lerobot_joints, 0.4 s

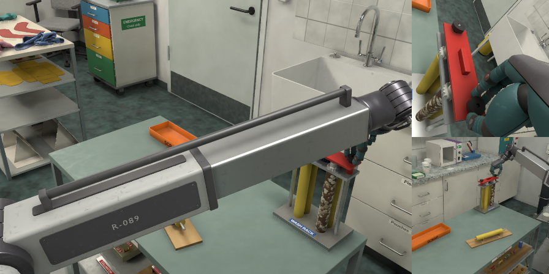R joints 2 100 307 35 -86 -68, 854 77 275, 1 0 -100, 38 93 0, 20, tips 15 29 122, 24 65 123, 6 63 123, -8 28 65, -17 31 57. Torso joints 687. Base. Camera 147 -568 818, 37 79 -49, 91 -41 2
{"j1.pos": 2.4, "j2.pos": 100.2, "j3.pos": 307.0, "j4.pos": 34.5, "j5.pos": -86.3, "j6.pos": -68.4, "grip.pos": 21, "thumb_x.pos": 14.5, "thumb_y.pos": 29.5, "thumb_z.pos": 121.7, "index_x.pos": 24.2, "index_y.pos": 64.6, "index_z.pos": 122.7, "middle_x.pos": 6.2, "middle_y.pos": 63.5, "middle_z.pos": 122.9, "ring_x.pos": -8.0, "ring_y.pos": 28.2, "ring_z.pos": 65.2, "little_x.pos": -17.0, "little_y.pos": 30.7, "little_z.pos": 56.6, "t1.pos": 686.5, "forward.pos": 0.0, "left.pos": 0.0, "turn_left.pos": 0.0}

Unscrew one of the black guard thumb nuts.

{"j1.pos": 2.4, "j2.pos": 100.2, "j3.pos": 306.3, "j4.pos": 34.5, "j5.pos": -86.1, "j6.pos": -67.9, "grip.pos": 20, "thumb_x.pos": 14.6, "thumb_y.pos": 28.5, "thumb_z.pos": 121.5, "index_x.pos": 24.3, "index_y.pos": 64.9, "index_z.pos": 122.0, "middle_x.pos": 6.2, "middle_y.pos": 64.7, "middle_z.pos": 123.0, "ring_x.pos": -7.9, "ring_y.pos": 28.6, "ring_z.pos": 65.1, "little_x.pos": -16.5, "little_y.pos": 30.7, "little_z.pos": 57.1, "t1.pos": 686.5, "forward.pos": 0.2, "left.pos": -0.2, "turn_left.pos": 0.0}
